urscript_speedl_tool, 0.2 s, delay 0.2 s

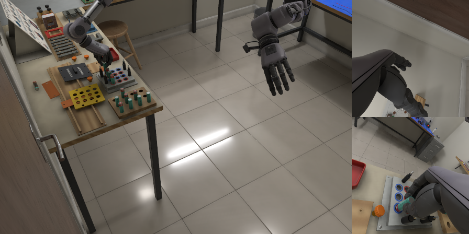R -376 896 1350, 2 100 0, 99 -2 10, 10, tips 15 34 124, 21 58 126, 5 60 125, -12 43 55, -28 40 51. L 318 652 826, 39 78 -49, 33 39 86, 96, tips 15 12 123, 26 -105 124, 5 -106 125, -16 -106 122, -40 -102 103. Base. Camera 1778, -1 69 73, 100 2 0

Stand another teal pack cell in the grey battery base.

speedl(in_tool([0.000, 0.000, 0.000, 0.00, 0.00, 0.00]), a=5) # right
rq_move(255) # right
set_thumb([0.000, 0.000, 0.000]) # right
set_index([0.000, 0.000, 0.000]) # right
set_middle([0.000, 0.000, 0.000]) # right
set_ring([0.000, 0.000, 0.000]) # right
set_little([0.000, 0.000, 0.000]) # right
speedl(in_tool([0.000, 0.000, 0.000, 0.00, 0.00, 0.00]), a=5) # left
rq_move(0) # left
set_thumb([0.000, 0.000, 0.000]) # left
set_index([0.000, 0.000, 0.000]) # left
set_middle([0.000, 0.000, 0.000]) # left
set_ring([0.000, 0.000, 0.000]) # left
set_little([0.000, 0.000, 0.000]) # left
set_base([0.000, 0.000, 0.00])
